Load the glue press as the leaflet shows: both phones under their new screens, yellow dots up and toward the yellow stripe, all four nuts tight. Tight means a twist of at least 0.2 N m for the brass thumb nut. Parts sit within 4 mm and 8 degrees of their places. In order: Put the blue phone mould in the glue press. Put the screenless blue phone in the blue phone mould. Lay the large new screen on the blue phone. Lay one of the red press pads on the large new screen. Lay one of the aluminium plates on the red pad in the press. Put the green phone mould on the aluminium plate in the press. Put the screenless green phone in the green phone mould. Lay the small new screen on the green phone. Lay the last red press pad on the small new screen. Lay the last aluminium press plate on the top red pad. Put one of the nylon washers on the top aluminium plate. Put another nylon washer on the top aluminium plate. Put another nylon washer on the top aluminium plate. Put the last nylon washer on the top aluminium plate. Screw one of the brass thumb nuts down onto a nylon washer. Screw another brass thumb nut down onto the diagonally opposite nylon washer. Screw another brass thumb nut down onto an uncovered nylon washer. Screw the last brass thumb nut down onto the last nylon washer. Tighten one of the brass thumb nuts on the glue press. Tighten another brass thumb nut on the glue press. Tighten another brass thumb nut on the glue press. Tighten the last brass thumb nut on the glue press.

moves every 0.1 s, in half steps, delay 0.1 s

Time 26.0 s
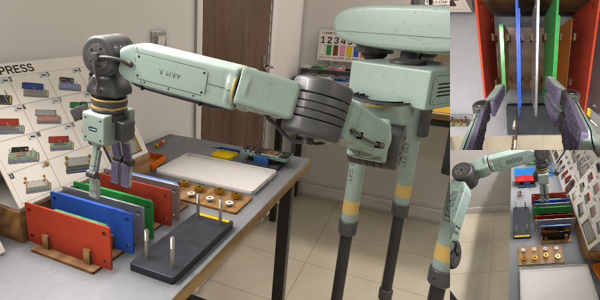C518 R444580441494600504546499589056e536534414

R451514513492500491467
R475506504
hold
R498502499
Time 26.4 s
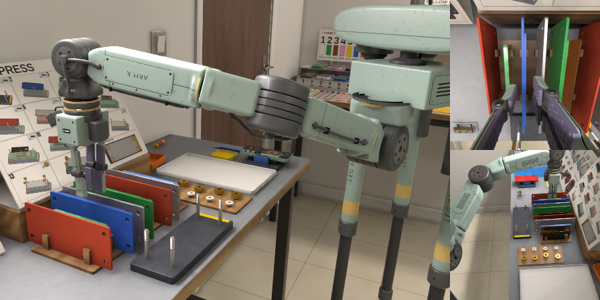C518 R435582444501600500546499589024e522536426

hold
hold
R500508500
R500516500
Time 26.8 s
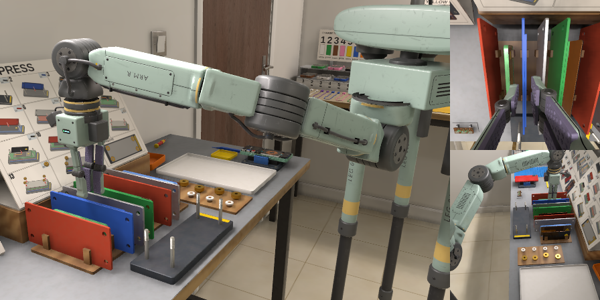C518 R435582444500600500546500589018e522536426

R500530500
R501538498
R501534498
R500524500
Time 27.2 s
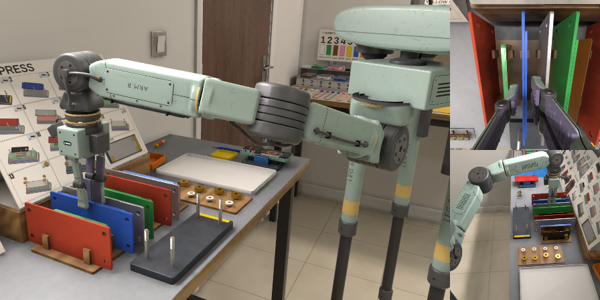C518 R435588444500600500546500589018e523539425

R499512502
hold
R500500500
R500500500500500500481
hold
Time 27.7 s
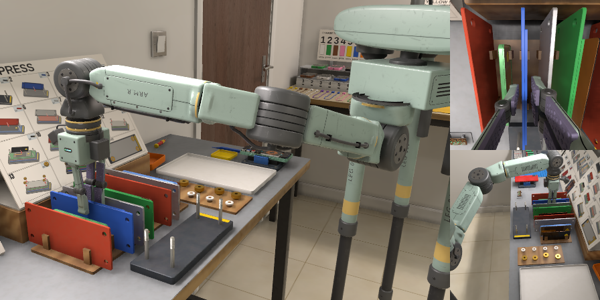C518 R435591444500600500546500589018e523540424

hold
hold
hold
hold
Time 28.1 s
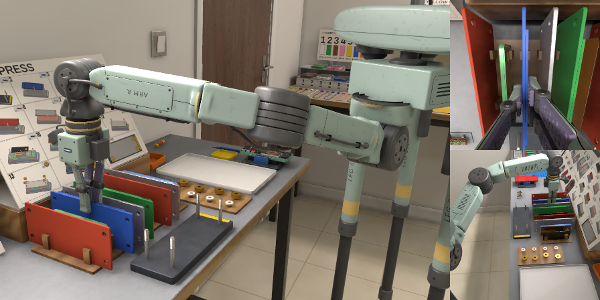C518 R435591444500600500545500589006e523540424

hold
hold
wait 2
R502490501
R502478501
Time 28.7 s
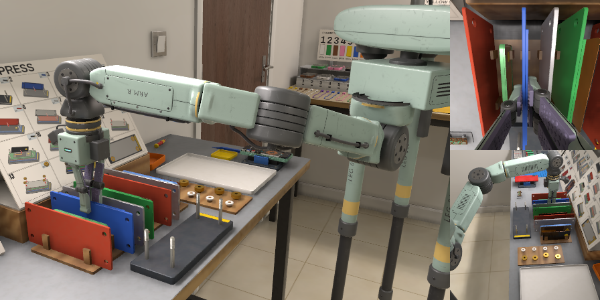C518 R435591444500600499545501589006e523540424

R501464503
R501454503
R510444497504500506500
R522438491509500511500
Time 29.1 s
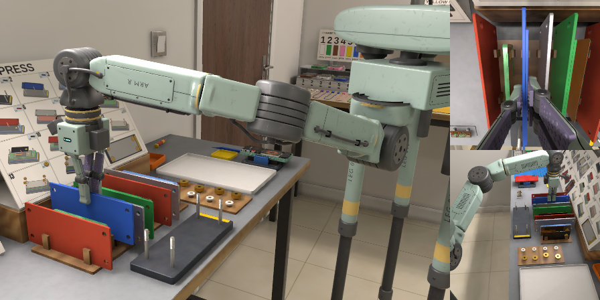C518 R435585443500600499545501589006e523537425

R542430476513500523500
R560422467518500534500
R570428467526496536500
R568440472531490532500
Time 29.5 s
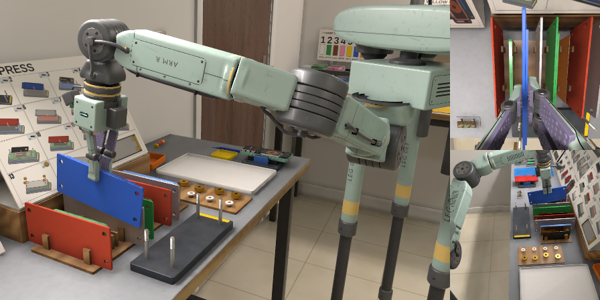C518 R441573441487599506546501589006e538532414

R563464481539482522500
R559486488546476513500
R554498495548474508500
R554500495551472507500
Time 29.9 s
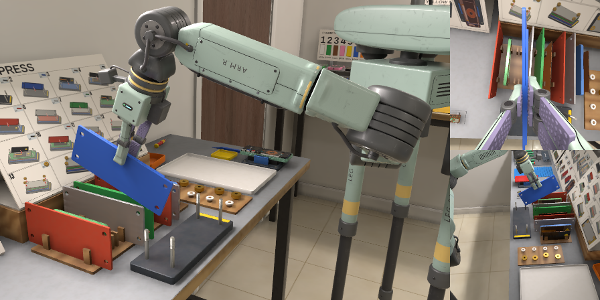C518 R456562436464589529536484592006e562537399

R554504497551472507500
R553510495551472507500
R550518496551474507500
R550526496551472507500
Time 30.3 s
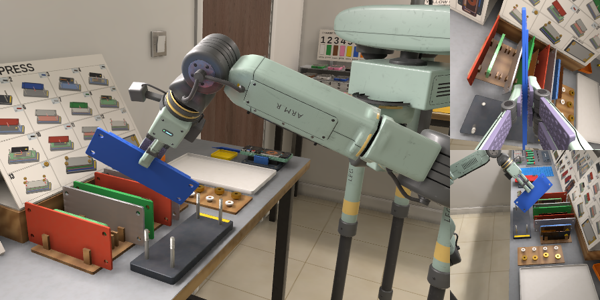C518 R466563435453575547521457588006e580552392

R549528498551472507500
R551530498551472507500
R549532500549474506500
R546534501549474506500
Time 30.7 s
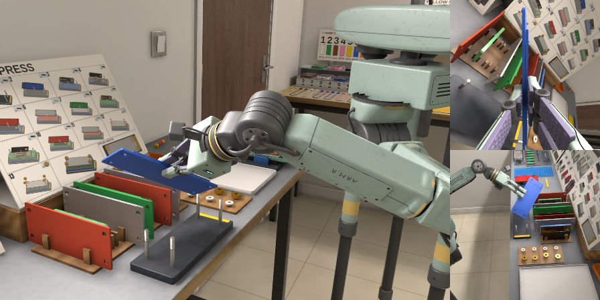C518 R478569435437549560506426567006e600572392

R544538502549474506500
R541542503549474506500
R534546505547474505500
R528550505542476506500
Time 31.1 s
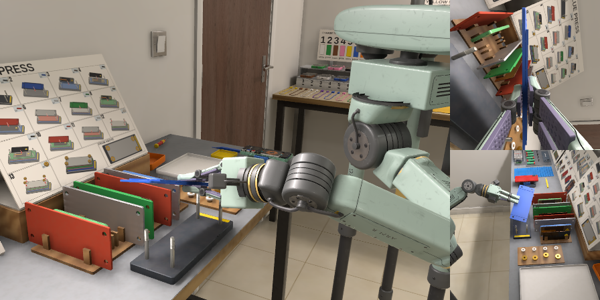C518 R487577435423525559499407537006e619594401

R517554506537480504500
R508558507535482503500
R502550507527486503500
R501534504518490502500
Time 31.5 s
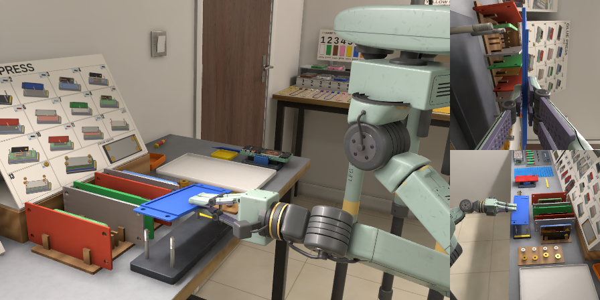C518 R491586436415507551499401512006e630612415

R502518501508494501500
R502506501
hold
hold
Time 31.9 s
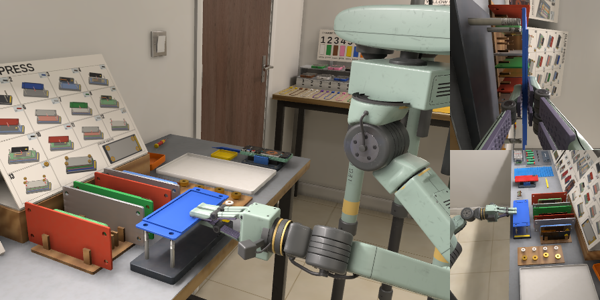C518 R492593437411500546500400500006e632617421

hold
R500502500
R500506500
R500508500
R500510500
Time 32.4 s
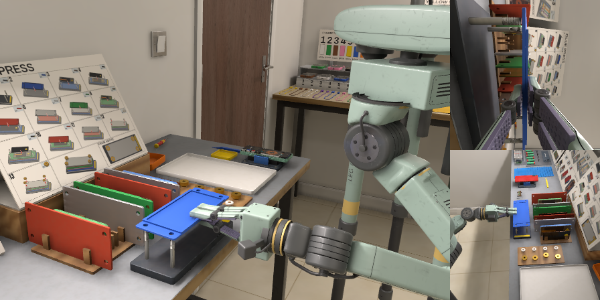C518 R492593437411500546500400501006e632618421

R500514500501500498500
R500500500500500500500
R500498500501500498500
hold
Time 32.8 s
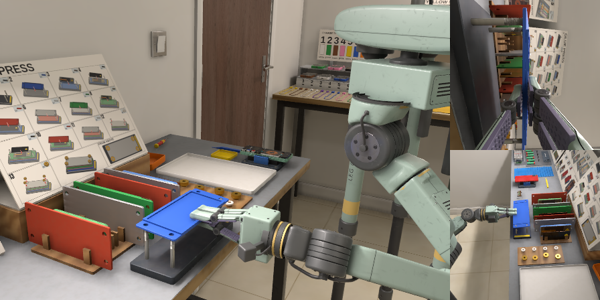C518 R492594437411499546502400501006e632619422

hold
R500500500
hold
R500500500503500499500
hold
R500502500
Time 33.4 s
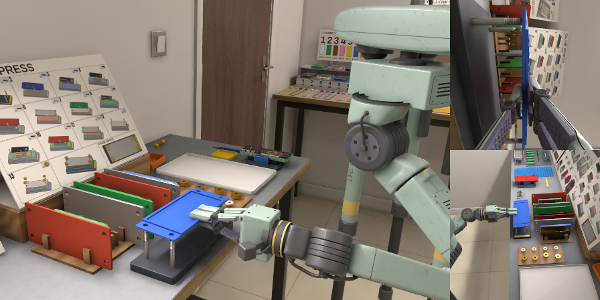C518 R492593437411500546501400501006e632618422

R500504500
hold
R500502500
hold
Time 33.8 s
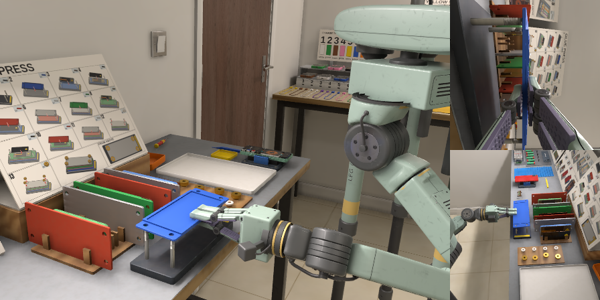C518 R492594437411500546501400501006e632618422

hold
R499502502
R502502501
hold
R503504499
R501502498
hold
R500502500
R500504500
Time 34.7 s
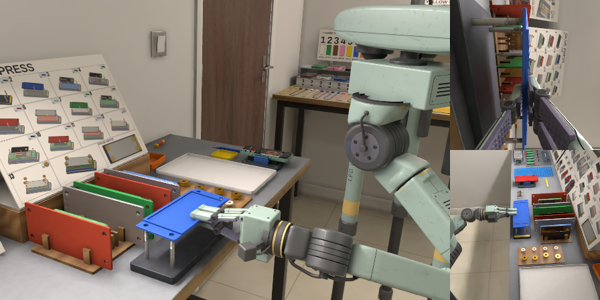C518 R492594437411500546501400501006e632618422

R500504500503502499500
R500504500
hold
R498504499
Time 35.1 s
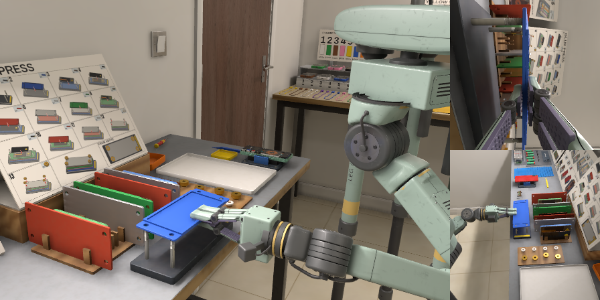C518 R492594437411499546502400501006e632619422

R496504501
R493504502
hold
R499504504
hold
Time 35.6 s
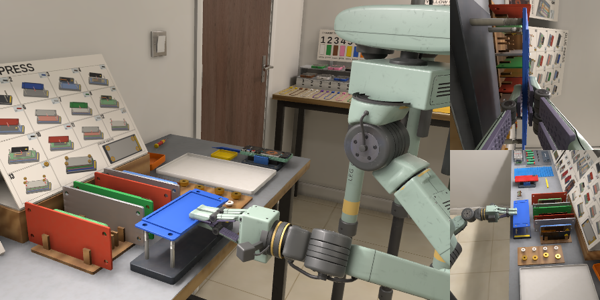C518 R491594437411499546501400501006e631619422

R500504506
hold
R504502508
hold
R504504508
R504504506
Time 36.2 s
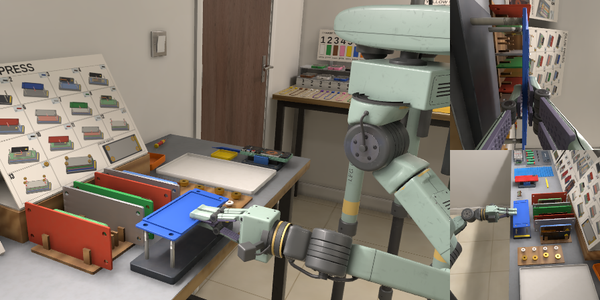C518 R492594437411499546501400501006e632619422

R503502505
R501502503
R498502499501500496500
R496502499
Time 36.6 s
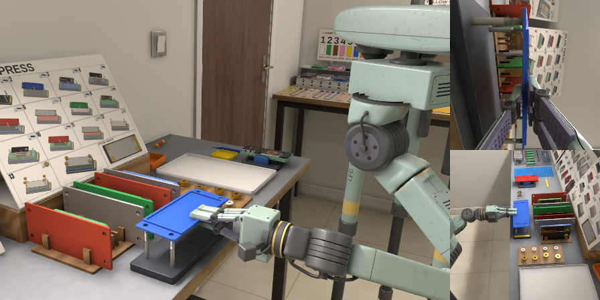C518 R492594437411499546501400501006e632618422

R497502497503496499500
R497504497
R497504497503498499500
R499502497503502499500
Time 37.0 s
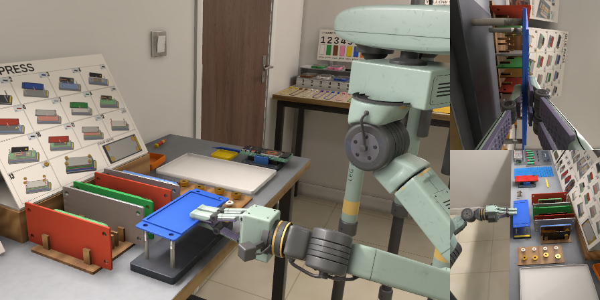C518 R491594437411499546501400501006e632618422

R499502497503506497500
R500504500503506497500
R500504500
R501504498
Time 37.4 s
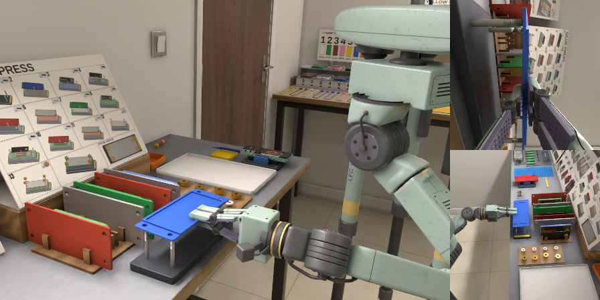C518 R491594436412500548501400501006e631618421

R503504499
R501502498
R501502496
R500502494
R500504494503502499500
R497504495
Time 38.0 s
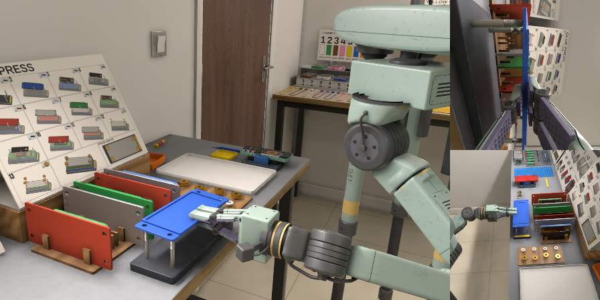C518 R491593436412500548501400501006e631618421

R498502493
R496502492
R494504492
R496504494
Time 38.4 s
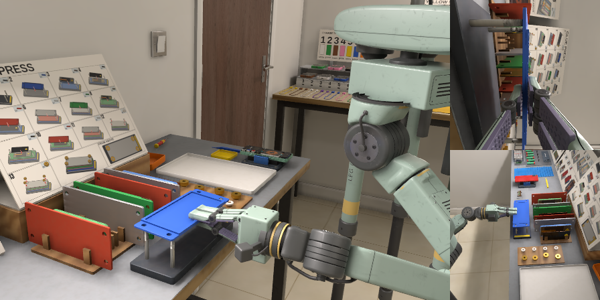C518 R491593436413500548501400501006e631618421

R497504497500498500500
R499502497
R500500500501500498500
R502498501501502498500
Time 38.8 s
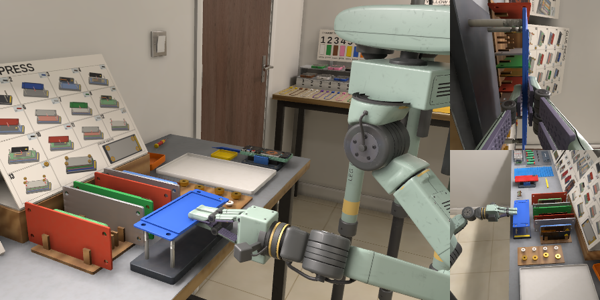C518 R491594436413500549501400501006e630619421

R501498503503504499500
R501500503502504501500
R502502501
R502504501500500500500
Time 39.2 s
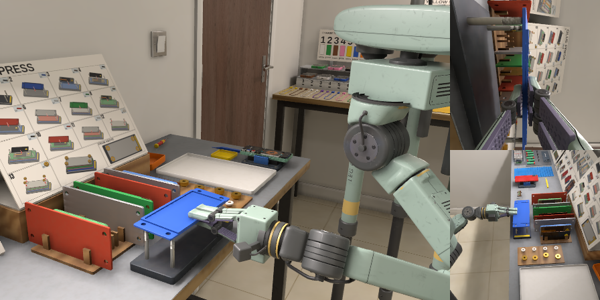C518 R491593437413500550501400501006e630618420

R502502501501496498500
R501502498501494498500
R498502499
hold
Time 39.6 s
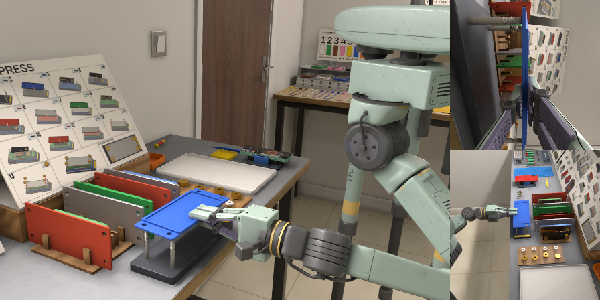C518 R491593437412500548500400501006e631618420

R497504501
R497504503
R497502503
R496502505
R497504509
hold
R499502510
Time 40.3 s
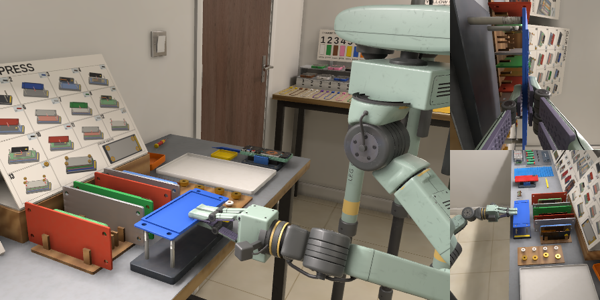C518 R491593437412500548501400501006e631618420

R500502506502500501500
R501504504502502501500
R501502503502504501500
R501500503501506498500
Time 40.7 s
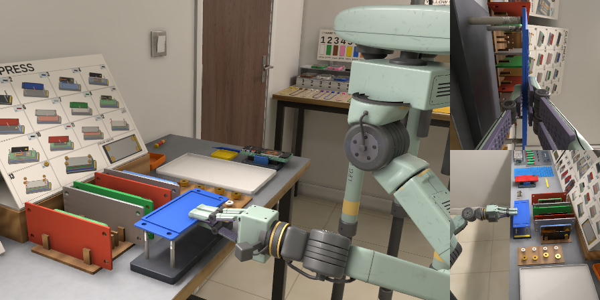C518 R491593437412499548502400501006e631619421

R500498500501504498500
R500494500501500498500
R501496498502496501500
R499502497
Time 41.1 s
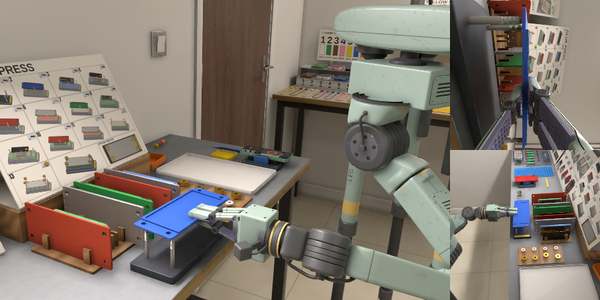C518 R491593437413500549501400501006e630618420

hold
R500504500
hold
hold
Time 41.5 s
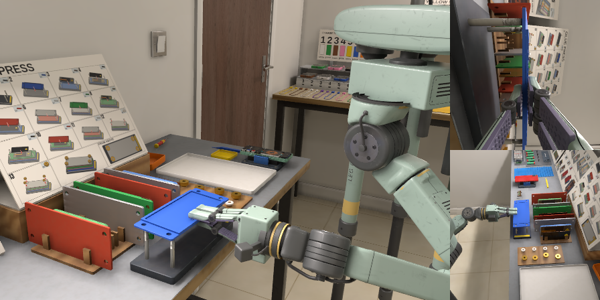C518 R491593437412499548502400501006e631619421

hold
R500502500
R500504500
R500506500
hold
R500504500501502496500
hold
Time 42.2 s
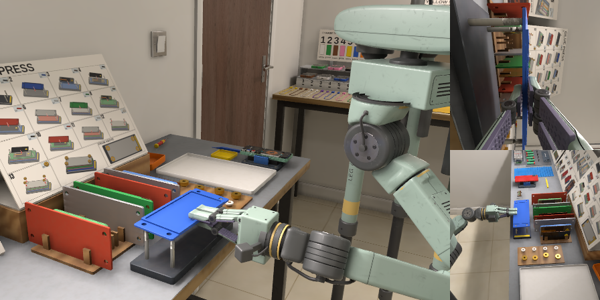C518 R491594437412498548502400501006e631619422

hold
R504504501
hold
R506504502
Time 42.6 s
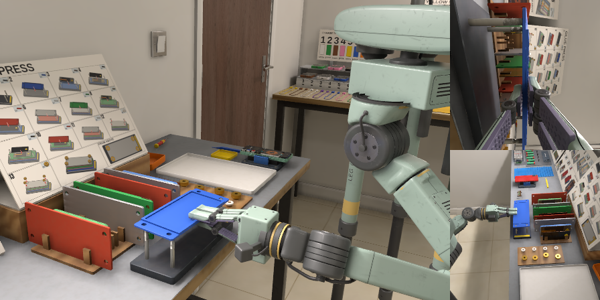C518 R491594437412499548502400501006e631619421

hold
R504502499
R507502498
hold
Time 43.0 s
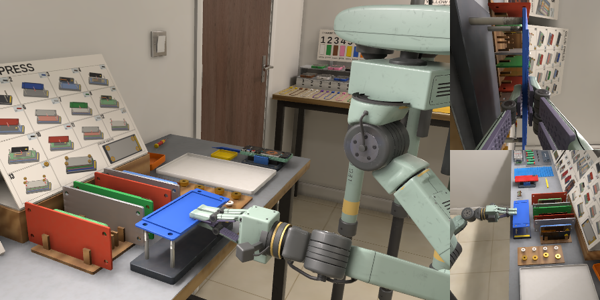C518 R491594437412499548502400501006e631619421

R508502496
R504500495501500498500
R501498496501492498500
R499494497500488500500
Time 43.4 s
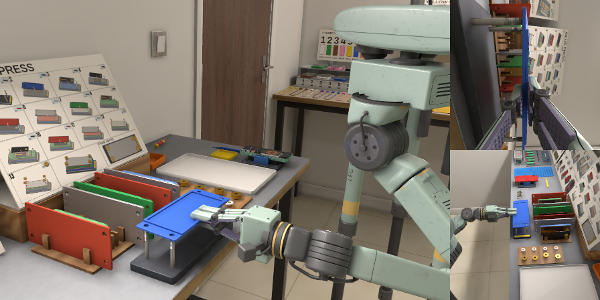C518 R492594436412500547501400501006e632618422

R500496500
R500500500
R500504500502500501500
R500504500502504501500
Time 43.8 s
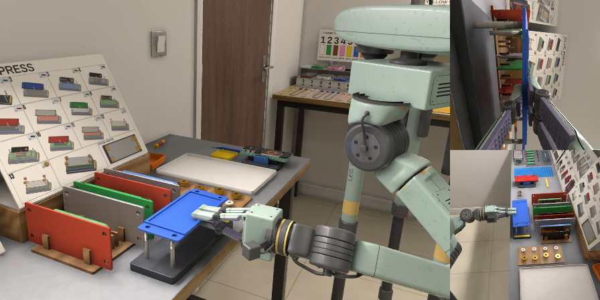C518 R492593436410500543501400501006e634616422

R500504500500506500500
hold
hold
hold
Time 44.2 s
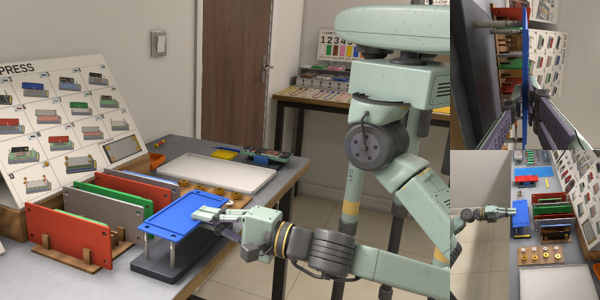C518 R492594436411499545501400501006e633618422

R500502500501500498500
R500502500501498498500
R500502500503496499500
hold
R500504500501500498500
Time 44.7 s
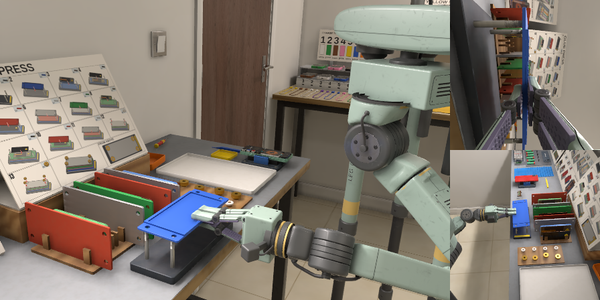C518 R492594436410499543502400501006e634618422

R500504500501502498500
hold
R500502500501502498500
hold
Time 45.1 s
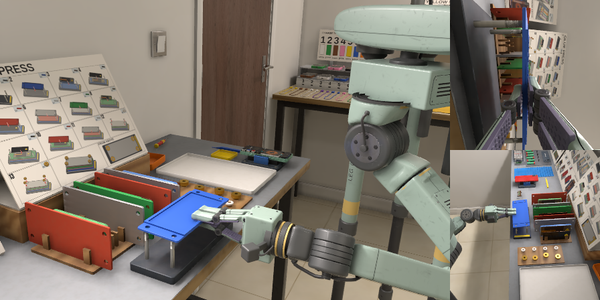C518 R492594436410499544502400501006e634618423

R498504499
hold
R498504499503500499500
R500504500
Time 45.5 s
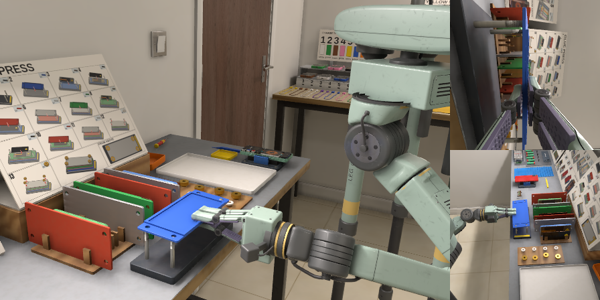C518 R492594436410499545502400502006e633618422

R500504500503498499500
R500502500
R500502500503500497500
R501502498
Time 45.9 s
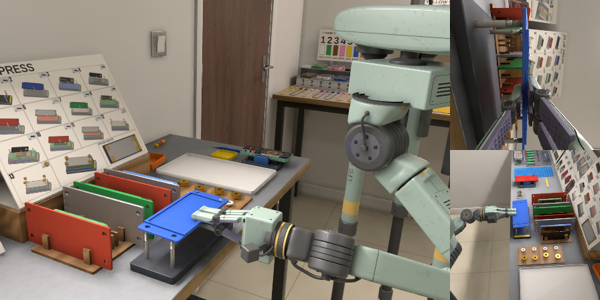C518 R492594436410499544502400502006e634619423

hold
R499504496
R497502495
R498502493
R499502491
